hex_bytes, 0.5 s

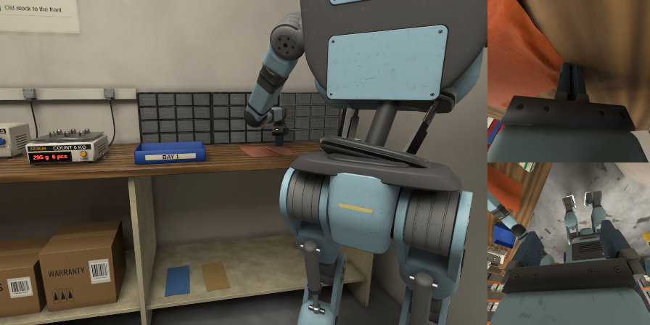R 559 -333 1268, 0 100 0, 83 0 -56, 94. L 198 289 1673, -2 100 -3, 49 3 87, 3. Camera 1162, 0 23 97, 100 0 0

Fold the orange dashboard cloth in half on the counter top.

7FF7FF8008008008000008307B47A781080782EFFF
